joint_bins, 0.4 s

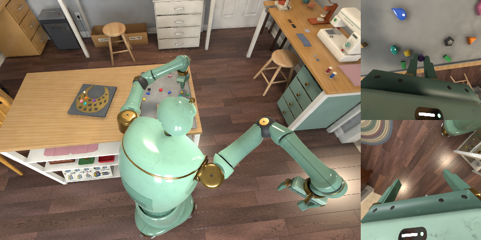R joints 129 13 62 108 15 132 3, 258 -566 193, 0 0 -100, 0 100 0, 110. L joints 97 36 -62 82 129 -137 21, 630 237 41, 2 -1 -100, 95 30 2, 17. Torso joints 147. Base. Camera -139 -261 1009, 45 30 -84, 56 -83 0

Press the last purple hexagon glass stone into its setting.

128 128 128 128 128 128 128 255 137 169 120 169 157 125 142 20 128 128 128 128
